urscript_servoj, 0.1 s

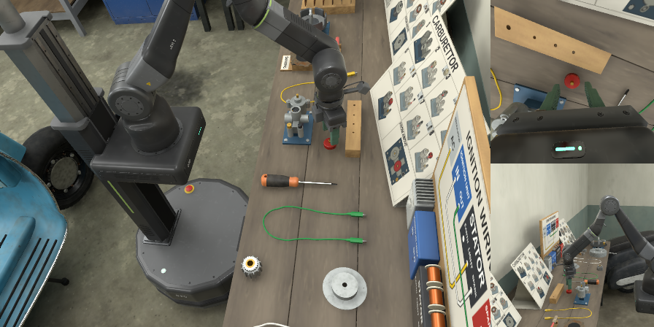R joints -10 49 85 0 46 -15, 580 27 871, 0 0 -100, 42 -91 0, 48. Torso joints 480. Base. Camera 635 -717 1732, -25 57 -78, 97 18 -18
servoj([-0.1763, 0.8507, 1.4871, 0.0042, 0.8032, -0.2628])
rq_move(143)
set_torso([0.480])
set_base([0.000, 0.000, 0.0000])

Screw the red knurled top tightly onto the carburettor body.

servoj([-0.1779, 0.8580, 1.4960, 0.0016, 0.7817, -0.2709])
set_base([0.000, 0.000, -0.0001])
